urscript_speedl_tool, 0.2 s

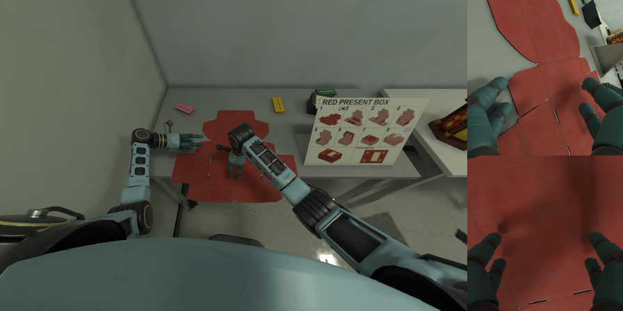R 14 618 336, -5 100 5, 26 -4 97, 104, tips 19 -60 131, 19 60 131, -19 60 131, -19 -60 131. L -182 592 443, 78 52 34, 62 -70 -35, 89, tips 19 53 131, 19 -53 131, -19 -53 131, -19 53 131. Base. Head 8 58. Camera 1432, 0 85 53, 100 0 0

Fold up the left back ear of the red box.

speedl(in_tool([0.046, -0.041, 0.013, 0.10, -0.16, -0.55]), a=5) # right
rq_move(13) # right
set_thumb([0.000, -0.006, 0.000]) # right
set_index([0.000, 0.000, 0.000]) # right
set_middle([0.000, 0.000, 0.000]) # right
set_ring([0.000, 0.000, 0.000]) # right
speedl(in_tool([0.000, 0.000, 0.000, 0.00, 0.00, 0.00]), a=5) # left
rq_move(51) # left
set_thumb([0.000, 0.000, 0.000]) # left
set_index([0.000, 0.000, 0.000]) # left
set_middle([0.000, 0.000, 0.000]) # left
set_ring([0.000, 0.000, 0.000]) # left
set_base([0.000, 0.000, 0.00])
set_head([0.00, 0.00])
